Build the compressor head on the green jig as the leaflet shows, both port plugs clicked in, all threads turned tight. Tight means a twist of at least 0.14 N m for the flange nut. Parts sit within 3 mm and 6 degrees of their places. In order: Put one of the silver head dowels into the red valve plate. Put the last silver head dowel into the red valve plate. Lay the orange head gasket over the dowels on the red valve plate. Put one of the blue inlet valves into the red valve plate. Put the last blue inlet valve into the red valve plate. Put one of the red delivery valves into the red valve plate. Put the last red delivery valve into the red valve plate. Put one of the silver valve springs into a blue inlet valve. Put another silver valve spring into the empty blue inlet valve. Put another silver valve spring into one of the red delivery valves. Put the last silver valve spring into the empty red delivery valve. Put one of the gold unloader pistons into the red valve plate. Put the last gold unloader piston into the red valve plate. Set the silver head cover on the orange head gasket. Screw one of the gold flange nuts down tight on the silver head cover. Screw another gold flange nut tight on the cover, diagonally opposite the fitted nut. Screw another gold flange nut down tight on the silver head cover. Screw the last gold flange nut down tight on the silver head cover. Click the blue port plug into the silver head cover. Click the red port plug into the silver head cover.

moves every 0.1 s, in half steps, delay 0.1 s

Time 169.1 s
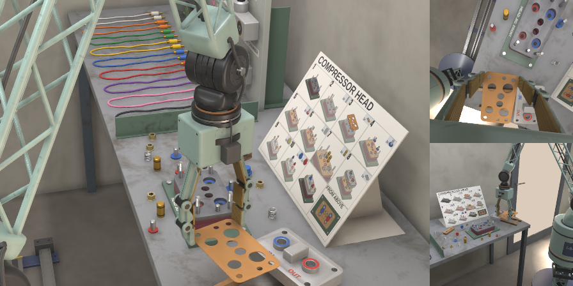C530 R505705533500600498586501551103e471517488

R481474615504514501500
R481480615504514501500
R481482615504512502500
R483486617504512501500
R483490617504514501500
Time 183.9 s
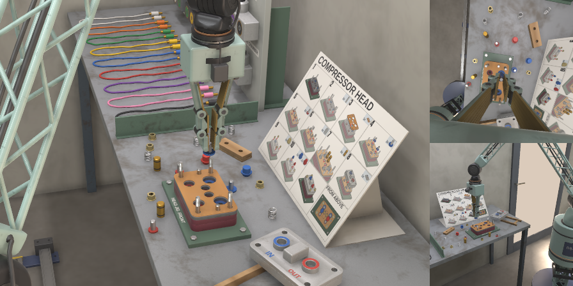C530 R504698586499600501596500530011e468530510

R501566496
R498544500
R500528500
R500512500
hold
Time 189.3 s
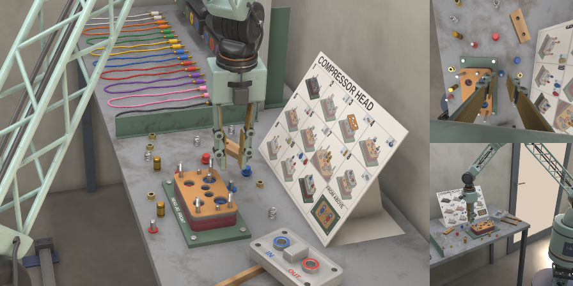C530 R517709595500600501600500505034e478542520

R500498500498584500500
R500500500500584500500
R500504500500584500500
R500506500500584500500
R500512502500582500500
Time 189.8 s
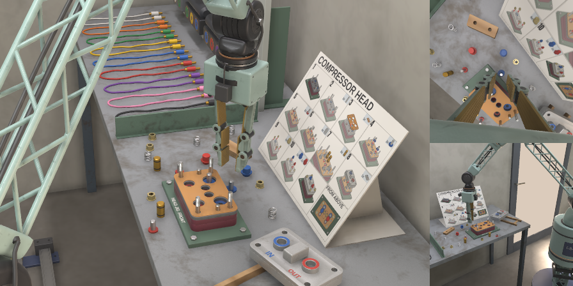C530 R517709595500600500576500435034e478542520

R500518500500576500500
R500522500500560500500
R500522500500542500500
R500518500502522500500
R500514500502508500500
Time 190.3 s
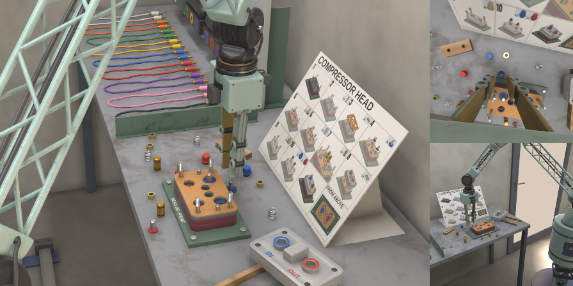C530 R517714595500600499531499405034e479545523

hold
R500502500500500500500
hold
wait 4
R500506500
R500514500
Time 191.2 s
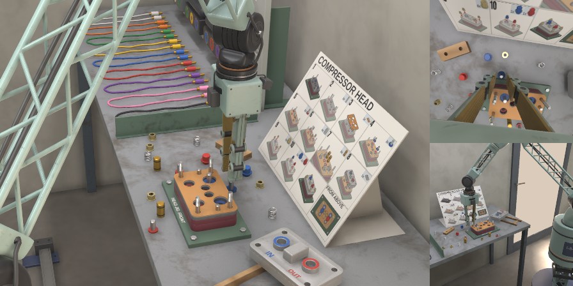C530 R517716595500600500529500404034e479546523

R500524500
R500530500
R500526500
R500518500
R500506500
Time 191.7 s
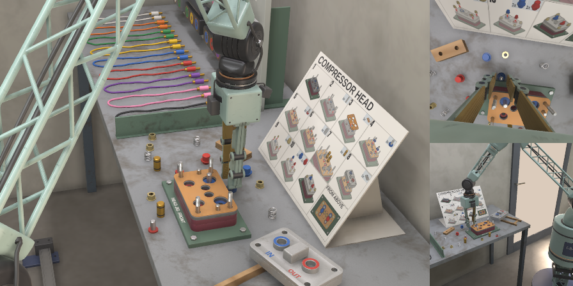C530 R517722595500600500529500404034e481549526

R500504500
hold
R500500500500500500475
hold
hold
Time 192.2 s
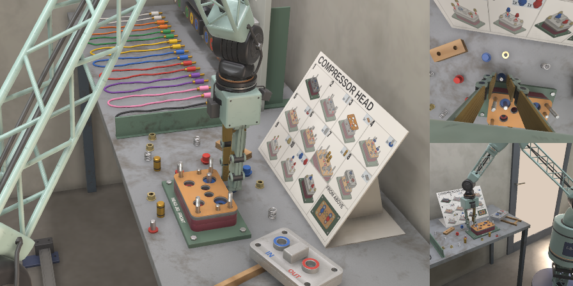C530 R517722595500600500529500404034e481549526

hold
hold
hold
hold
R500500500500500500497
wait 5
R500484500
R500466500500496500500
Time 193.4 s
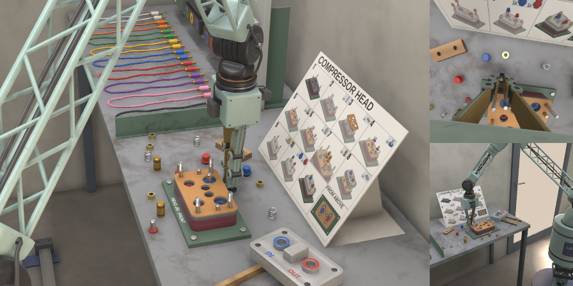C530 R517722595500600500529500404011e481549525

R498444498500478500500
R499436494500458500500
R496434483500438500500
R494438471500424500500
R489454456498418500500
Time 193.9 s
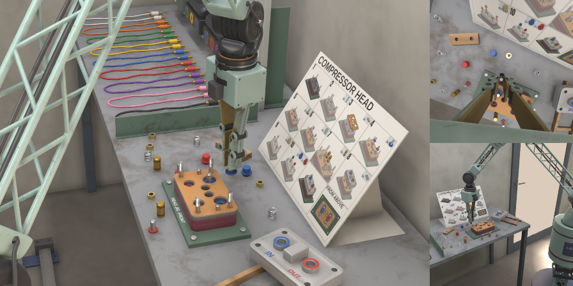C530 R516706592500600501566501425011e476538517

R487468444498416500500
R486484438498418500500
R484496433498418502500
R484506433496418501500
R484512435496420499500
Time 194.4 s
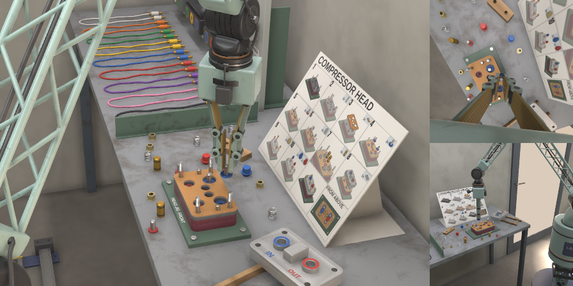C530 R513702576500600501599500490011e474529506

R485518442498430500500
R488524450498448502500
R494524469498472502500
R496518487
R500510498498498500500
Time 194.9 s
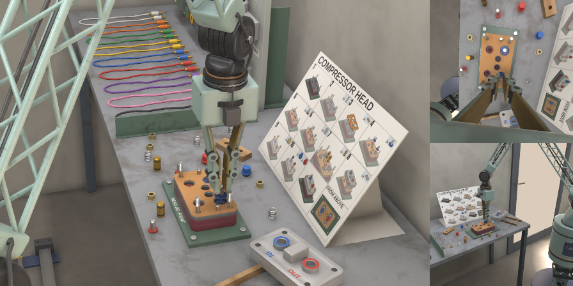C530 R510707565500600501596500529011e474528504

R500504500
hold
hold
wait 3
R500502500
R500504500
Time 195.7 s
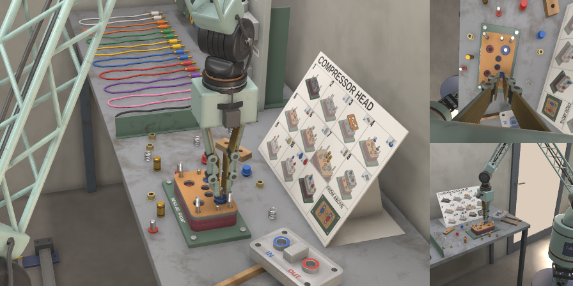C530 R510708565500600500596500529011e475528505

R500508500
R500512500
R500514500
R500514500
R500510500
